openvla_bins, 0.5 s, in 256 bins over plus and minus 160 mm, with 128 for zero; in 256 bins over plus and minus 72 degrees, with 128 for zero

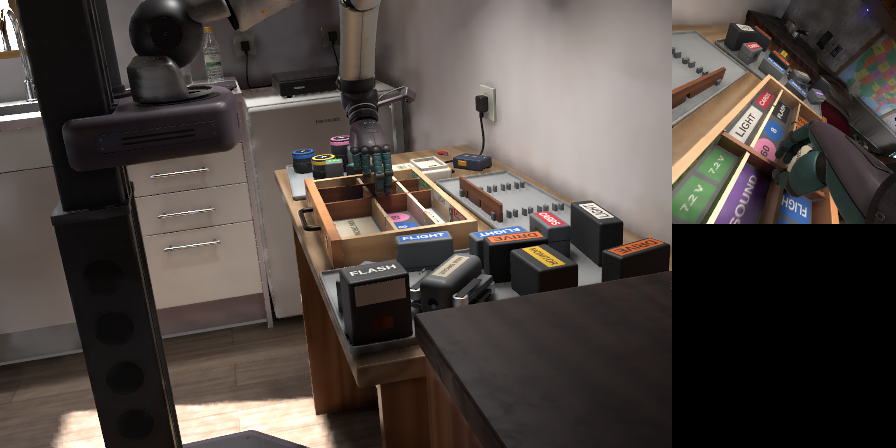R 90 -73 1384, 10 97 22, 11 21 -97, 14, tips 15 32 124, 23 61 125, 6 61 125, -10 42 60, -22 40 55. Base. Camera 1195, -10 -95 -31

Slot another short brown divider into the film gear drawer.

87 117 166 118 129 127 38 128 128 128 128 128 128 128 128 128 128 129 130 129 127 129 128 128 128
